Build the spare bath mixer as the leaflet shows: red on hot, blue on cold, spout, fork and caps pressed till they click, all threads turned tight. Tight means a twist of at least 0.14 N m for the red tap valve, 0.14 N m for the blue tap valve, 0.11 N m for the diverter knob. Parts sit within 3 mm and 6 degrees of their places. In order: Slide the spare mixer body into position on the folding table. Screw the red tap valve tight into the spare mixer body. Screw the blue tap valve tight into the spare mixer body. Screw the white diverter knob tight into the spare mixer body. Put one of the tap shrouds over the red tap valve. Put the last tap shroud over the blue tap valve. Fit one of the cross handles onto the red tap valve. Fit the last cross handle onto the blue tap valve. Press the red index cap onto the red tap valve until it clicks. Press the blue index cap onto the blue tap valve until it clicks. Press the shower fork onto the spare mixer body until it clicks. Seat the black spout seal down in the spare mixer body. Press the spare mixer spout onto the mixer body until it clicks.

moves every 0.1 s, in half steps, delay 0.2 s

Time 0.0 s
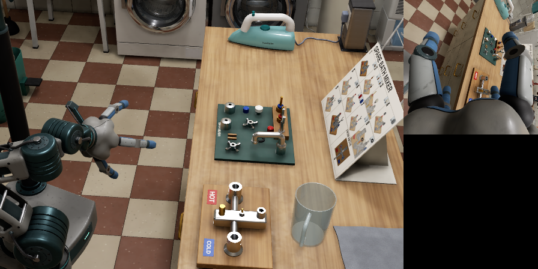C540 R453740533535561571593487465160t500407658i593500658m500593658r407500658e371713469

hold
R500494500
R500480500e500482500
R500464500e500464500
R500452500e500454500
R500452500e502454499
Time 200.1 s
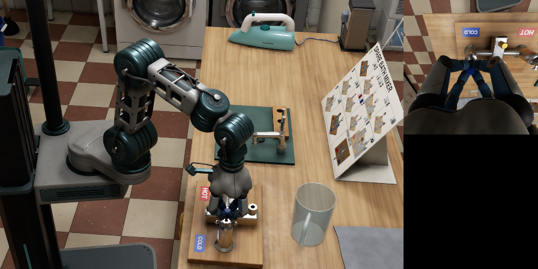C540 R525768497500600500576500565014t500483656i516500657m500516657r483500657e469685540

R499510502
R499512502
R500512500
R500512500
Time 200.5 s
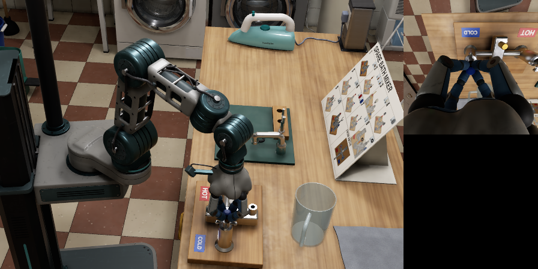C540 R524770498500600500576500565014t500483656i516500657m500516657r483500657e469685539

R500510500
R500508500
hold
hold
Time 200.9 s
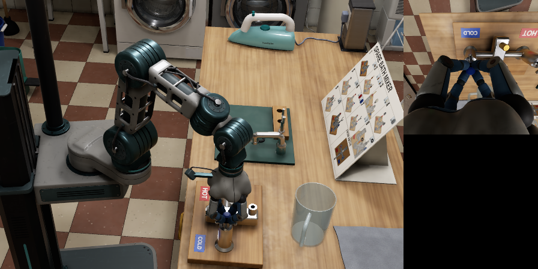C540 R525773498500600500576500565014t500483656i516500657m500516657r483500657e469685539

hold
R500504500t500515492i473500483m499474484r527500484
R500508500t500525484i460500468m499461469r540500469
R500510500t500530479i454500459m499455460r546500460
R500514500i454500458m499455460r546500459
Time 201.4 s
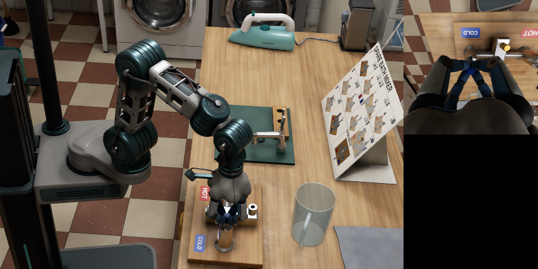C540 R525773498500600500576500565013t500484656i516500657m500516656r484500656e470685539

R500518500m499455460
R500522500m499455460
R500526500t500530479r545500460
R500528500
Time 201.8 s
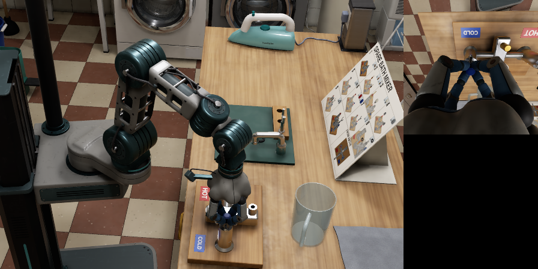C540 R525774498501600500576499565012t500484655i515500656m500515656r484500656e470685539

hold
hold
R500512500
R500498500
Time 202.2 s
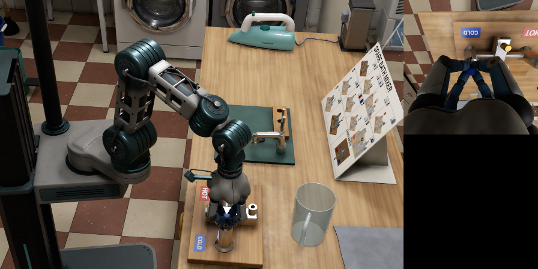C540 R524774498501600500576499565012t500485655i515500656m500515656r484500656e470685539

R500496500
R500496500
hold
hold
R500498500t500516490i473500483m500474483r526500483
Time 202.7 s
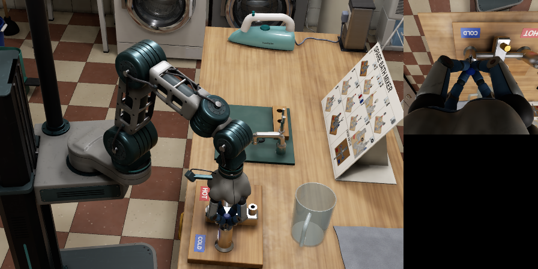C540 R525774498500600500576499565012t500484655i515500656m500515656r484500656e470686539

R500500500t500501500i499500500m500500499r499500500
Rt500498500i502500500m500502500r498500500
R501494502t500499500i501500500m500501500r499500500
R503474509497500497500t500498499i502500499m500501499r499500499
R508452521492500491500t500497499i505500499m500504499r496500499
R519454548485500479500t500492500i511500500m500509501r491500500
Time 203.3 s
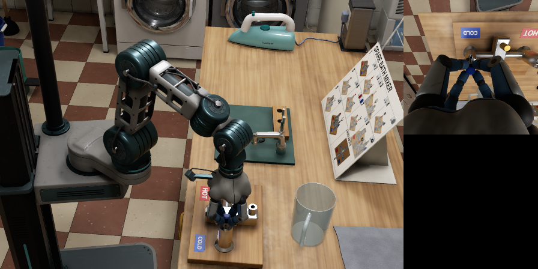C540 R525772498501600500576499565019t500480656i518500657m500518656r480500657e468685540

R529472569481500467500i509500500m500509501r492500501
R536488582480500461500t500494502i506500501
R540496589483500459500
R550500599489498461500
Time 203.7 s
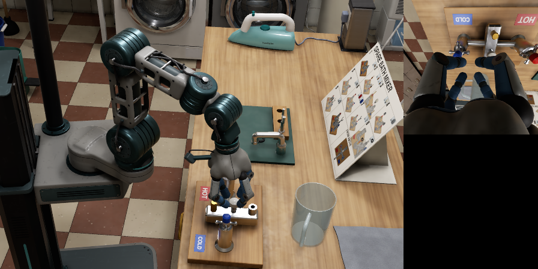C540 R531765511523597487575491565035t500472657i527500657m500527657r473500657e455685554

R556500607496496463500
R558500612504496474500r499500500
R560500612509496484500
R560502614513496491500
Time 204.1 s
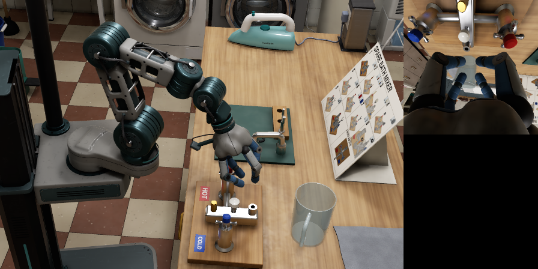C540 R542764533546587485570475567037t500472657i528500657m500528657r472500657e446687563

R558500613514496494500
R553500614514494494500
R553500616514494494500
R550500617514496496500
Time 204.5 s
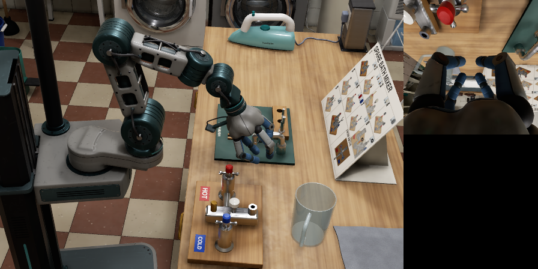C540 R554764558551586494566465566037t500472657i528500657m500528657r472500657e452686566

R548500619513496498500
R546500618513496504500
R546500618511496512500
R545500614507496525500
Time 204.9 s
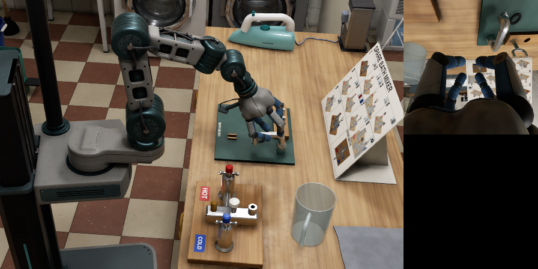C540 R564764584551586504565459564037t500472657i528500657m500528657r472500657e463684572

R545498608504496537500
R543500592500498542500
R539504579496500543500
R536518569492500541500
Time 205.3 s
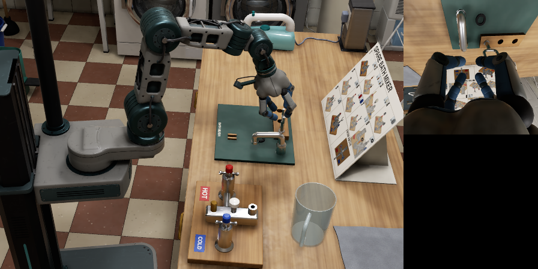C540 R572765606529596507572474565037t500472657i528500657m500528657r472500657e486687583

R532534560491498537500
R523544540494498525500
R513540521498500514500
R505522506
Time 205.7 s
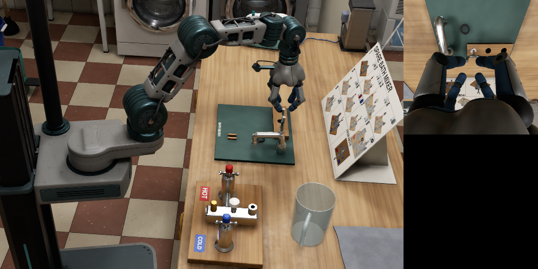C540 R577771619502600500575498566037t500472657i528500657m500528657r472500657e508700595

R502508501500500500500
hold
hold
hold
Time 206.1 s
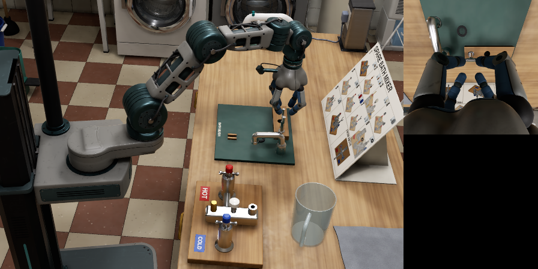C540 R578774620500600500575500566037t500472657i528500657m500528657r472500657e510703597

R500514500
R499530502
R498544501
R500548500
R500550500
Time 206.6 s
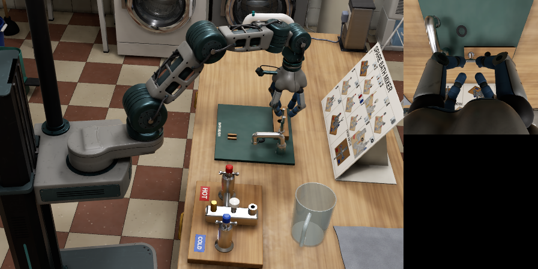C540 R578778620500600500575500566037t500472657i528500657m500528657r472500657e510703597

R500550500
R500546500
R501542498t500505500i495500500m500496500r504500500
R501534498
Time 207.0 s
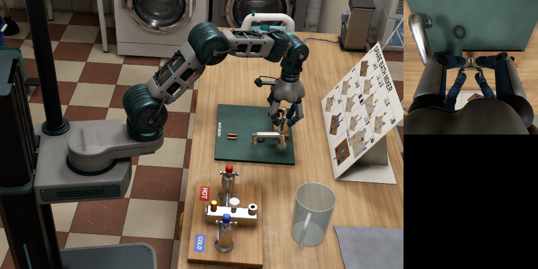C540 R578789620500600500575500566037t500472657i528500657m500528657r472500657e512705597

R500526500t500505500i495500500
Rt500504500i496500500m500496500r504500500
R500504500t500501500i499500500m500501500r500500501
Rt500505498i492500497m500493498r507500498
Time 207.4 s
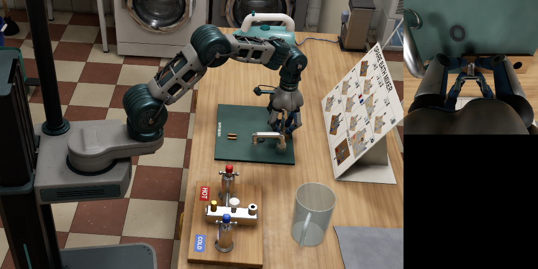C540 R578796620500600500575500566028t500477657i523500657m500524657r475500657e514707598

Rt500505500i495500500m500496500r504500500
Rm500497501r505500500
Rt500503501i498500501m500498501r503500501
Rt500504501i496500501m500497501r504500501
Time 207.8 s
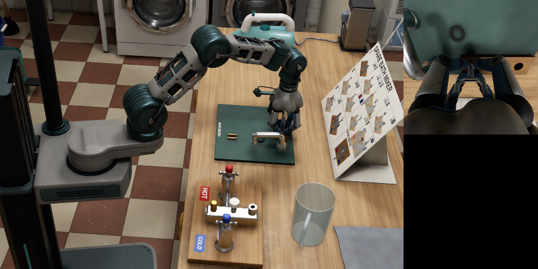C540 R578796620500600500575500566018t500482657i518500657m500520656r480500657e513707598

Rt500505500i495500500m500496500r504500500
Rt500506500i495500500m500495500r505500500
Rt500501500i499500500m500495500r505500500
R500500500t500504498i494500497m500496498r505500498
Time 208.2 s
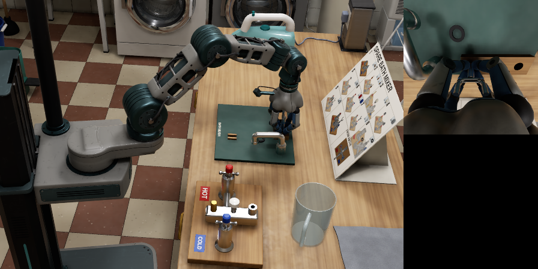C540 R578796620500600500575500566011t500486658i515500658m500517658r484500658e513707598

Rt500511494i484500491m500486492r514500492
Rt500515491i479500487m500481488r519500488
Rt500514492i480500488m500482489
hold
Rt500513493i481500489
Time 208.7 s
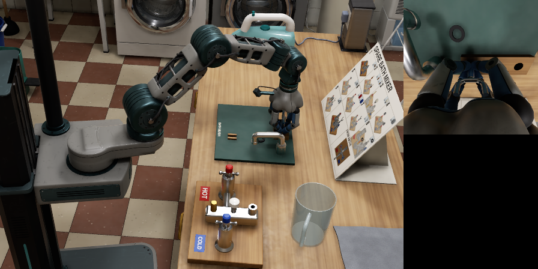C540 R578796620500600500575500566008t500488657i513500657m500515657r486500657e513707598

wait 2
R500478500
R499454498
R495428488502500492500
R491412474505500485500
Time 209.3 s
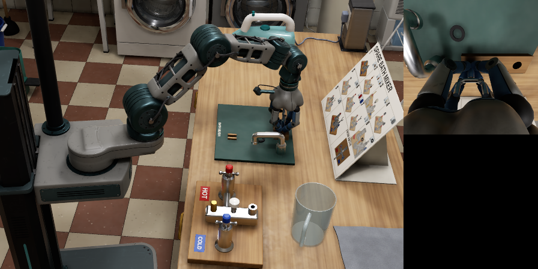C540 R578792620500600500575500566008t500488657i513500657m500515657r486500657e512705597

R480412454506500473500i480500488m500481489r519500488
R473426438507500462500t500515491i477500486m500479487r521500486
R468444426507500456500t500517490i475500484m500476485r524500485
R467460417507500456500t500518489i474500483m500475484r525500484
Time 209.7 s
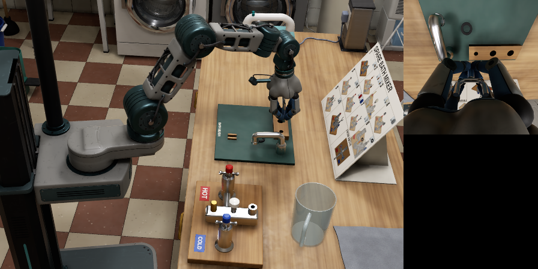C540 R575774611519598505574482565008t500488657i513500657m500515657r486500657e496691588

R462478403502502459500
R458490389496504463500
R456498382490504476500t500515491i477500486m501479487r521500487
R457500380488504490500t500512493i481500489m501483490r517500490
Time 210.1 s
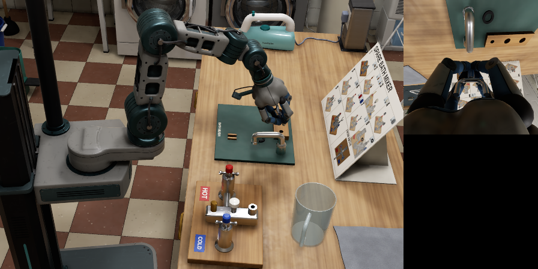C540 R569768591549587507565459564007t500488657i513500657m500514657r486500657e471684574

R459502379488504498500m501483490
R457500379487504502500t500513493i480500488m501482489r519500489
R457500380487504509500
R458500383488504517500t500515491i477500486m501479487r521500487
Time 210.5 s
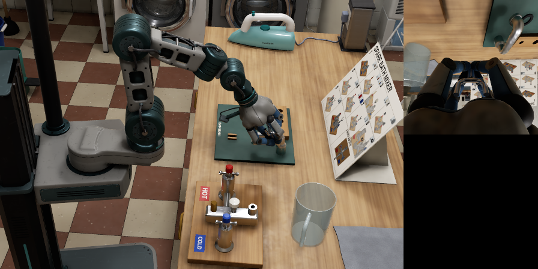C540 R560768565553585498565461566008t500488657i513500657m500515657r486500657e459685567

R460500383491504529500t500517490i475500484m501477485r524500485
R463498388497504539500t500518490i474500483m501476485r525500484
R467498400504502543500m501476485
R473504410508502544500m501476485
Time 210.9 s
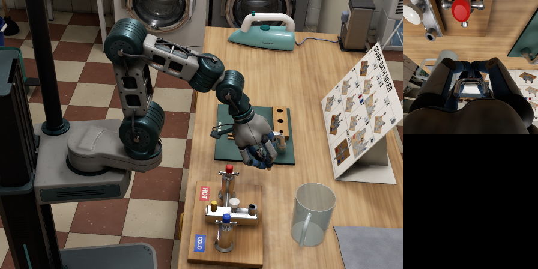C540 R551768540536593491572478566007t500488657i513500657m500514656r486500657e461684561

R476518420510502543500
R481530432511500539500
R487538452509500526500
R493538475504500514500
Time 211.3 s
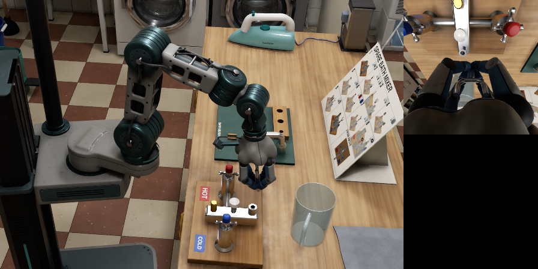C540 R546772523506600498576497565007t500488657i513500657m500514656r486500657e477686550

R496524493
hold
R500500500
hold
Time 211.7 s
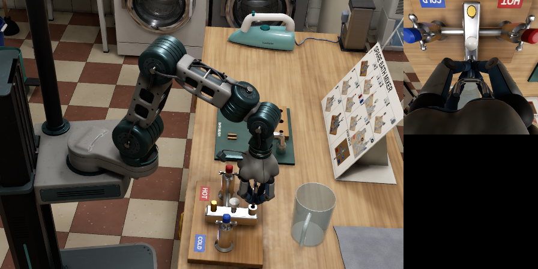C540 R544777520500600500576500565007t500488657i513500657m500514656r486500657e482687547

hold
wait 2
R499504502
R499508504
R499510504
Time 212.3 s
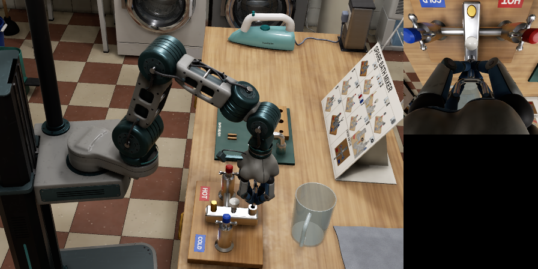C540 R544777520500600500576500565007t500488657i513500657m500514656r486500657e482687547

R499510502
R500512500
R498512499
R500512500
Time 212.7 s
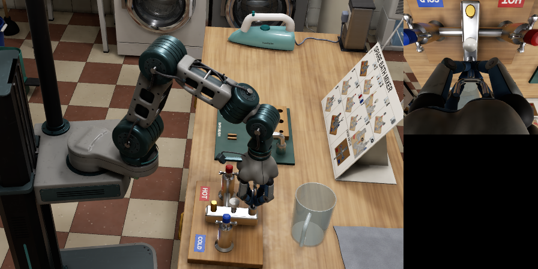C540 R544780520500600499576500565007t500488657i513500657m500514656r486500657e483687547

hold
R500500500
hold
hold
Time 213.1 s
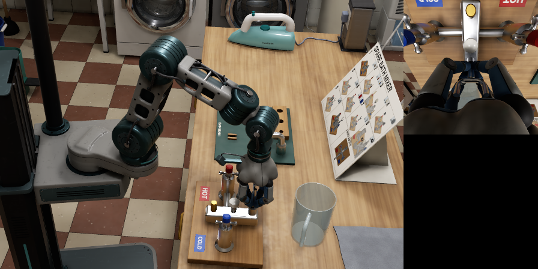C540 R544780520500600500576500565007t500488657i513500657m500514656r486500657e483687546

Rt500517490i474499483m501476485r525499484
Ri474499483m501476485r525499484
Ri474499483m501476485r525499484
Rt500519489i471499481m501473483r527499482
R502504501502500501500t500529480i459499466m501460468r540499467
R502510501t500533475i454499458m501455460r545499459
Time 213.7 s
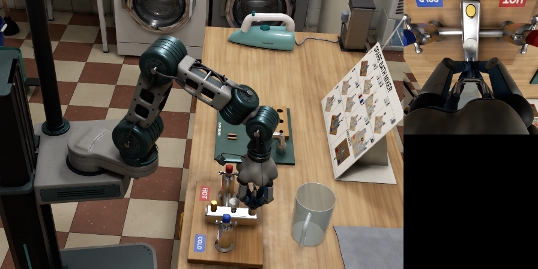C540 R544780520500600500576500565007t500488657i513500657m500514656r486500657e483687546

R502514501i454499457m501455459r545499458
R501518502i454499457m501455459r545499458
R501518502i454499457m501455459r545499458
R501518502
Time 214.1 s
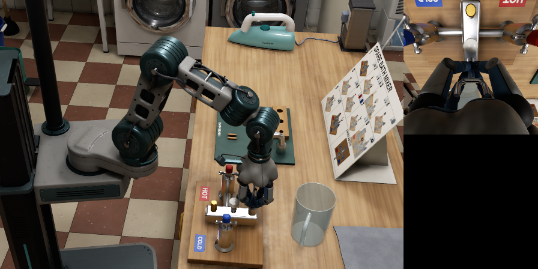C540 R544782520500600500576500565006t500488657i512500657m500514656r487500656e484688546

R501522502
R501526502
R501530502
R501532502
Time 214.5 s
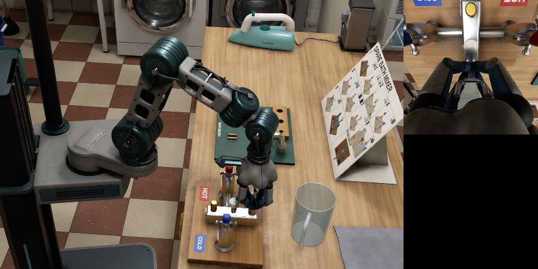C540 R544782520501600500576500565006t500489656i512500657m500514656r487500656e484688546

R501528502
hold
hold
R501512502
